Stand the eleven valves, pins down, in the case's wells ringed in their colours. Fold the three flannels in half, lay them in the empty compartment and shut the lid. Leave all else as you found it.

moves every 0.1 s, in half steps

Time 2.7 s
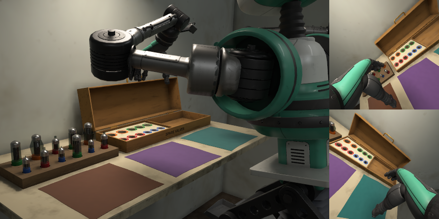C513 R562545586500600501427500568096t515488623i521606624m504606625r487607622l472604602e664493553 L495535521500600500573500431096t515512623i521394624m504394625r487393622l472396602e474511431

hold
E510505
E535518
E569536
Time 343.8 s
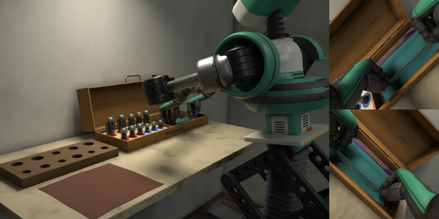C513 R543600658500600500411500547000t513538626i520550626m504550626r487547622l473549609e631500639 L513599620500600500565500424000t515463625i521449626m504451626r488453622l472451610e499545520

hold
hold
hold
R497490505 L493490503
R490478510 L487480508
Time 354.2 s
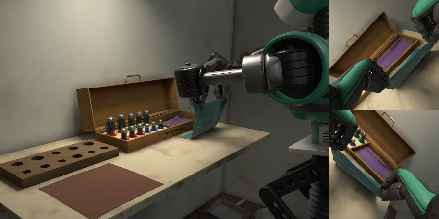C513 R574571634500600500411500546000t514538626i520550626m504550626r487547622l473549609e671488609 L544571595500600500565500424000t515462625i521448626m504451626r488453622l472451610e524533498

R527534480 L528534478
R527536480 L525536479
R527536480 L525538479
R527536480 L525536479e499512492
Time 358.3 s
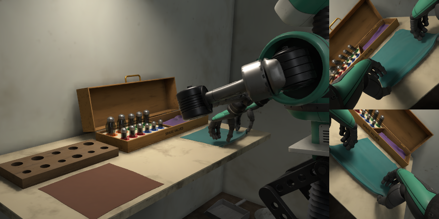C513 R597601616500600500411500546036t515521624i521572626m504572625r487572621l472574609e691508609 L567600576500600500565500424037t515479624i521428625m504428625r487427622l472425609e526549492

R484470513 L485472511
R477474518 L477474518e492480504
R471480524 L469480522
R473488520 L472486522
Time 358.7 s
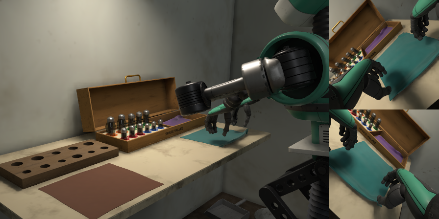C513 R593596620500600499411500546036t515521624i521572626m504572625r487572621l472574609e687503610 L562595580500600500565500424037t515479624i521428625m504428625r487427622l472425609e525546493

R485494511 L485492511
hold
hold
hold
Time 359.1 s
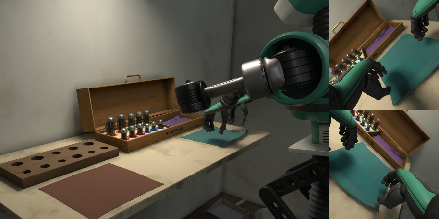C513 R591595621500600499411500546036t515521624i521572626m504572625r487572621l472574609e685502610 L561594581500600500565500424037t515479624i521428625m504428625r487427622l472425609e525545493

hold
Lt499506500i500504500m500505500r500505500l500505500
Lt498514500i501503501m499504501r498504501l499505501
Lt498513500i501503501m499504501
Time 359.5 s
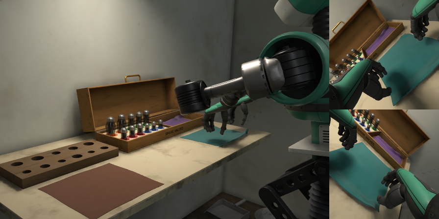C513 R591595621500600499411500546036t515521624i521572626m504572625r487572621l472574609e685502610 L561594581500600500565500424040t514485624i522430626m504431626r487431622l472429609e525545493

Lt498510500i500503501m500504501r499503501l499504500
L500500500t499505500i500503500r501504500l500506500
Li500503500m500504501r501504500
Li500503500m500504500r501505500l500505500
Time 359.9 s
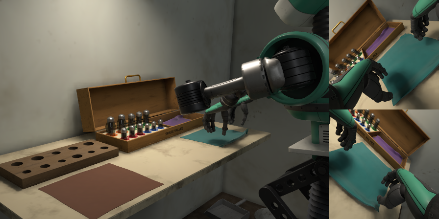C513 R591595621500600499411500546036t515521624i521572626m504572625r487572621l472574609e685502610 L560594581500600500565500424046t513494624i522433626m504435627r486434623l471434610e525545493

Li500503500m500505500r500505499l500505500
Li500503500m500505499r500505499l501505500
Li499503500m500506499r501506499l502504499
Li499503500
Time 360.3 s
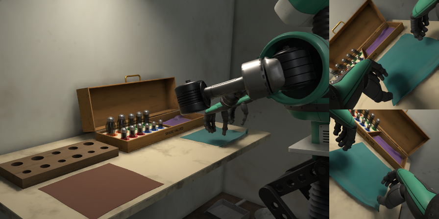C513 R591595621500600499411500546036t515521624i521572626m504572625r487572621l472574609e685502610 L561594581500600500565500424041t513495624i522437626m503441626r487441622l472440610e525545493

Li500503500m501503499
Rt499492500i500495500m500496501r500496501l500494500 Li500504500
Rt498485500i501497501r499497501l499496501 Li500505500
Ri501497501r499497501l499496501 Lt500501500i499504499
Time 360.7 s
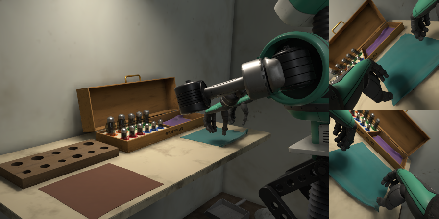C513 R591595621500600499411500546040t514514625i521569626m504570626r487570622l472571609e685502610 L561594581500600500565500424038t513495624i521442627m504444625r488444622l473442609e525545493

Rt499490500i500497501m500496501r499497501l499496501
Rr500497501l500495500 Li500501499
Ri500497500m500496501r500496500l500494500
Ri500496500m500495500r500495500l500494499
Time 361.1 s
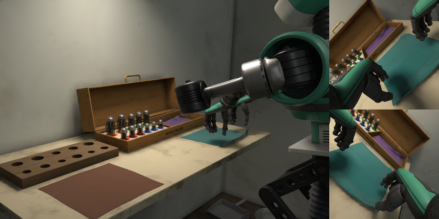C513 R591595621500600499411500546046t513505625i522566627m504566627r486566623l471565610e685502610 L561594581500600500565500424037t513496624i521444625m504444625r488444622l473442609e525545493

Ri500496500m500495499r501495500l501495499
Ri500495499m500494498r501495499l501495499
Ri500494499m500494499r501494499l501497500
Ri499494499m500495499r500495499
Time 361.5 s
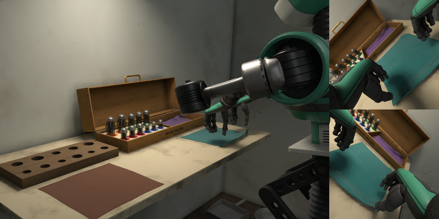C513 R591595621500600499411500546040t513504625i522560626m504558626r487560622l472559609e685502610 L561594581500600500565500424037t513496624i521444625m504444625r488444622l473442609e525545493

hold
hold
R494504505502502501500 L494506505500498500500
R486510510502504501500 L486512510500496500500
